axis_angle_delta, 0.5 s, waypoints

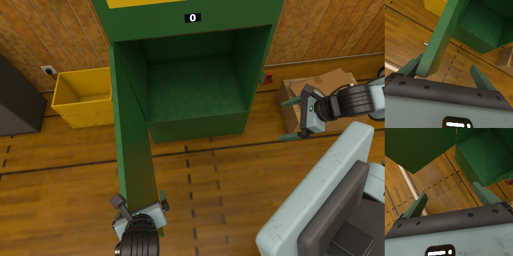R 483 -265 897, 58 18 -80, 42 -90 10, 110. L 663 207 890, 53 -30 -79, -47 -88 2, 110. Camera 446 202 1567, 33 -35 -88, -78 -63 -5

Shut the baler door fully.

right position: 1.5 -2.5 -5.6; rotation: 0.03 0.75 -0.66 9.7
left position: -7.2 -10.8 0.1; rotation: 0.13 0.52 -0.85 6.0
